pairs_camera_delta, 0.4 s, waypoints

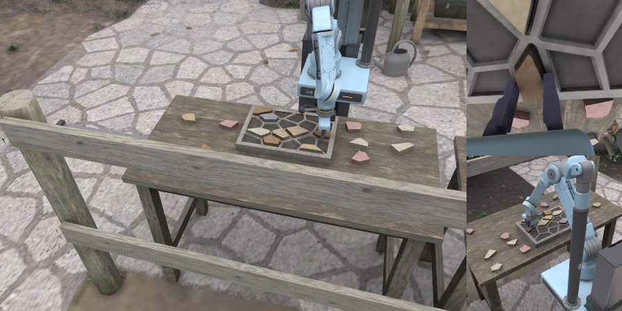R 369 -104 1710, 6 73 68, 16 -68 71, 32. Base. Camera 1184, -6 -72 -69

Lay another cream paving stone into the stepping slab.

position x=+0 y=+2 z=+2 rotation rx=+0.2 ry=-0.2 rz=+0.2 grip=+15 | base forward=+0 left=+0 turn_left=+0.0
